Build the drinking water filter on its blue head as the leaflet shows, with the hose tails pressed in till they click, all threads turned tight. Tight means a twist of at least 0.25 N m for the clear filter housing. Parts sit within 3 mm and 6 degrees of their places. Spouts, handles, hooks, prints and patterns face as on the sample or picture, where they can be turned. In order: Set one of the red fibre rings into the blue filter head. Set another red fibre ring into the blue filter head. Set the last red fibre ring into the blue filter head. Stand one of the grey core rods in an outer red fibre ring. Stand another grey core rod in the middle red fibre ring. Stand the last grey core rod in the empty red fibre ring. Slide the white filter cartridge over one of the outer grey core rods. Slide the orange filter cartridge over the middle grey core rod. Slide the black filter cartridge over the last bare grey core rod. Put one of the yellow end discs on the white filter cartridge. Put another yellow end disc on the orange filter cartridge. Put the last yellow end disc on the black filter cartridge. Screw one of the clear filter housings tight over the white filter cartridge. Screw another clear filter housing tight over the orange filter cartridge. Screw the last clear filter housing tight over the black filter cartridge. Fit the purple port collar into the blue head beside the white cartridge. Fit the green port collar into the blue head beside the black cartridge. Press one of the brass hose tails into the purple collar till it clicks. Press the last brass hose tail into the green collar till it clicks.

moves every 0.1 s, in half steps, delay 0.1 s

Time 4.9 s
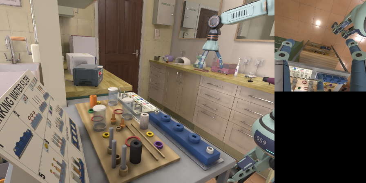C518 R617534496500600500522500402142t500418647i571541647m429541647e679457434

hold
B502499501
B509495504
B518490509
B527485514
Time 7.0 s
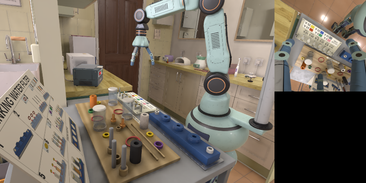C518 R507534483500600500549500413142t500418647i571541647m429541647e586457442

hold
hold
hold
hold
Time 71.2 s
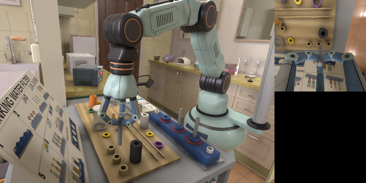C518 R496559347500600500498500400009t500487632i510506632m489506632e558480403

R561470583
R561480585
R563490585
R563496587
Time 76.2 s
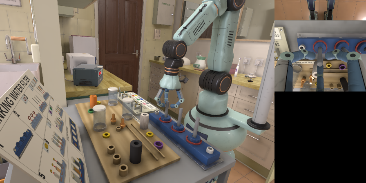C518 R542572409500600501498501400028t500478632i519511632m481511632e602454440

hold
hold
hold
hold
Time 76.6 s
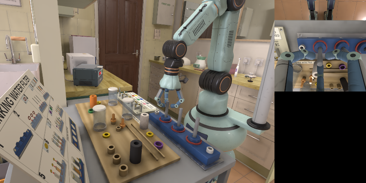C518 R542572409500600501498501400028t500478632i519511632m481511632e602454440

hold
hold
R500476500
R498450500
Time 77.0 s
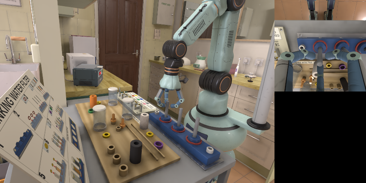C518 R542571409501600501498501400028t500478632i519511632m481511632e602454440

R496424499
R486408496t500494500i505503500m495503500
R459416486t500488503i510506503m490506503
R429438474
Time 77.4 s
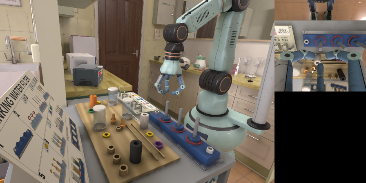C518 R539554408500600501498501400033t500475632i521512632m479512632e609454444

R412482468
R411526470
R429564476
R454590486498500502500m499500500
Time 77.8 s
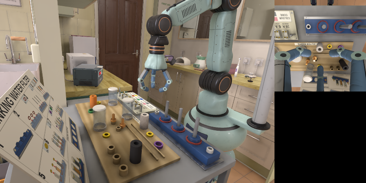C518 R521553402501600501498501400051t500466635i529517635m471517635e596455437

R475596493
R488584496
R494564497
R498542500
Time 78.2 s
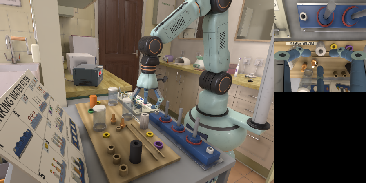C518 R516572400501600500498500400051t500466635i529517635m471517635e582458430

R500520500
hold
hold
hold
R500514498
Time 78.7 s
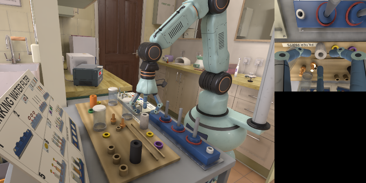C518 R516576400500600500498500400052t500466635i529517635m471517635e579460429

R499528494
R499536496
R498538498t500505498i496498498m504498498
R500532500
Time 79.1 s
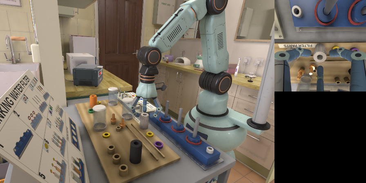C518 R516581399500600500498500400052t500466635i529517635m471517635e576461427

R500524500t500504498i497498498m504498498
R500512500i498499499m503498499
Ri495497499m505497499
Rt500501500
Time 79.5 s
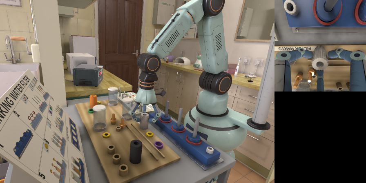C518 R516586399500600500498500400043t500471633i525515633m475515633e573462426

Rt500496501i495497500m504497500
Ri496497500m504498500
Ri496497500m504498500
Rt500505498i498499498m502499498
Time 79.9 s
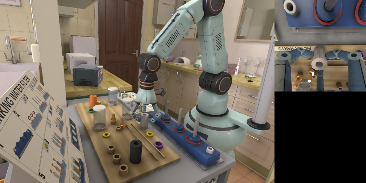C518 R516586399500600500498500400037t500468634i521512633m479512633e573462426

Rt500509497i495498496m505498497
Rt500511496i492496495m507496495
R500498500i492495495m508495495
R500482500t500507497
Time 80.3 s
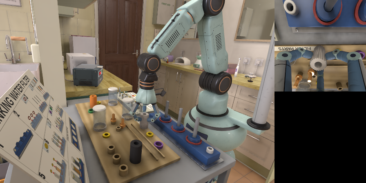C518 R516586399500600500498500400032t500472633i519511632m481512632e573462426

R502460500
R504436499
R509418493
R518410488
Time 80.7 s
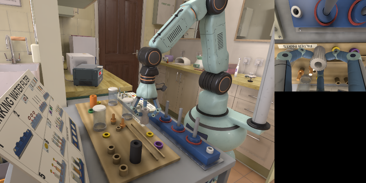C518 R516578399500600500498500400032t500472633i518511631m481512631e578460428

R529412482
R544420472
R560434462
R571454455
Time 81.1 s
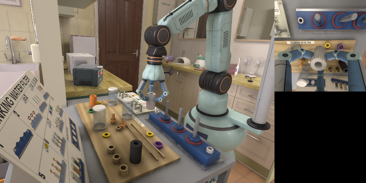C518 R523559395500600500498500400032t500472633i518511631m481512631e590456434

R575472452
R580486448
R582496447
R582502447
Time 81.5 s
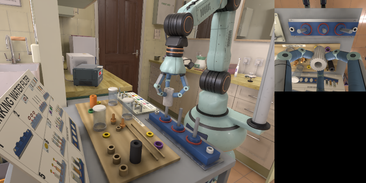C518 R539551385499600500498500400032t500472633i518511631m481512631e598454439

R579504450
R571506453
R558508461
R540512473i493496496m508496496
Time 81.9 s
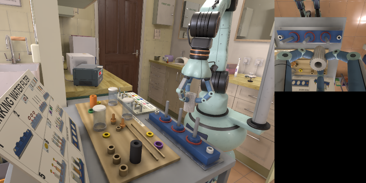C518 R554551375499600500498500400032t500472633i518511631m481512631e598454442

R525512483
R511508491
R504502499500500500500
hold
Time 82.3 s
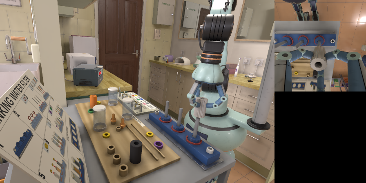C518 R562554369500600500498500400032t500472633i518512632m481512631e597454441

R500500500
hold
R499502504
R501504508
R501506508
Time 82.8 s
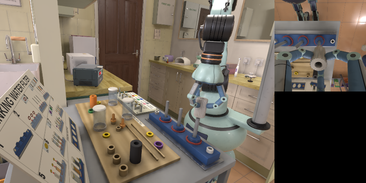C518 R562554370500600500498500400032t500472633i518512632m481512631e597454441

R501508504500500502500
R500510500
R500510498502500502500
R500510500
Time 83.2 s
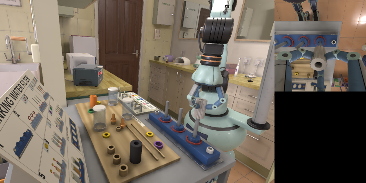C518 R562556371499600500498500400032t500472633i518512632m481512631e598454441

R502510500
R502510500
R502510500500500502500
R500506500
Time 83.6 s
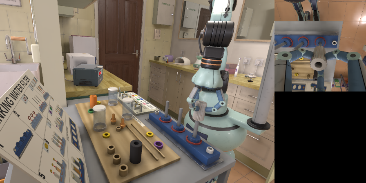C518 R563558371498600501498501400032t500472633i518512632m481512631e597454440

R500502500t500507496i492497496
hold
hold
R500520500
